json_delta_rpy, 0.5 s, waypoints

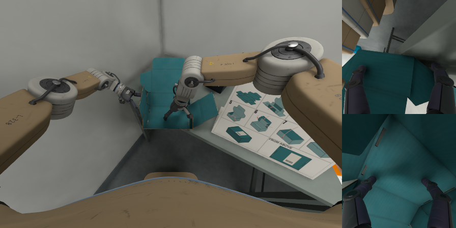R 447 -21 18, 20 14 -97, -56 83 1, 103, tips 0 -60 146, 0 60 147. L 486 130 32, -23 -78 -58, 97 -12 -22, 126, tips 0 80 143, 0 -83 142. Base. Head 0 55. Camera 91 1 528, 57 0 -82, 0 -100 0

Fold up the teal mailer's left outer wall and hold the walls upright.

{"right": {"position": {"x": -1.3, "y": 0.7, "z": -9.9}, "rotation": {"roll": -0.5, "pitch": 0.0, "yaw": 0.0}, "grip": 0.85, "thumb": {"thumb_x": 0.0, "thumb_y": -0.8, "thumb_z": -0.1}, "index": {"index_x": 0.0, "index_y": 4.2, "index_z": -0.6}}, "left": {"position": {"x": -22.1, "y": -2.5, "z": 13.8}, "rotation": {"roll": -3.6, "pitch": -8.3, "yaw": -1.8}, "thumb": {"thumb_x": 0.0, "thumb_y": 1.8, "thumb_z": -1.7}, "index": {"index_x": 0.0, "index_y": -0.9, "index_z": -2.1}}, "base": {"forward": 0.0, "left": -0.1, "turn_left": 0.0}}
